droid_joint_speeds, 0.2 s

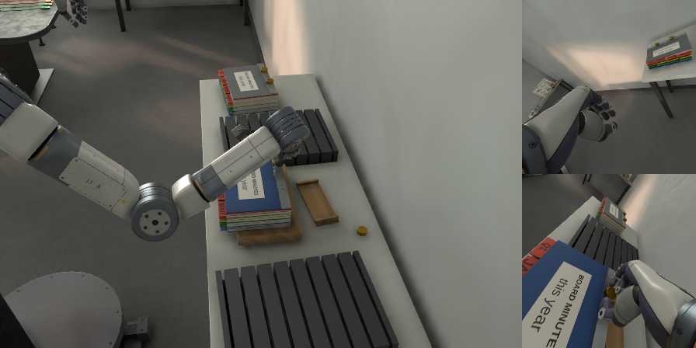R joints 29 31 19 80 52 -97 -54, 563 -451 96, 2 2 -100, 76 65 3, 13, tips 18 27 107, 17 66 108, 6 43 74, -10 40 66, -21 39 59. L joints 44 64 -23 131 53 -89 46, 499 290 283, 17 0 -98, -98 0 -17, 10, tips 15 -35 124, 21 -59 126, 4 -60 125, -12 -60 121, -28 -62 109. Torso joints 650. Base. Camera -105 -1003 818, 56 51 -65, 68 -74 0

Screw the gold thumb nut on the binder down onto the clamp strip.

[0.26, 0.13, -0.23, -0.44, 0.29, -0.23, -0.71, 0.87, -0.001, -0.027, -0.004, 0.005, -0.010, -0.002, 0.000, 0.000, 0.000, 0.000, 0.000, 0.000, 0.000, 0.000, 0.000, 0.00, 0.00, 0.00, 0.00, 0.00, 0.00, 0.00, 0.89, 0.000, 0.000, 0.000, 0.000, 0.000, 0.000, 0.000, 0.000, 0.000, 0.000, 0.000, 0.000, 0.000, 0.000, 0.000, 0.000, 0.000, 0.000, 0.00]
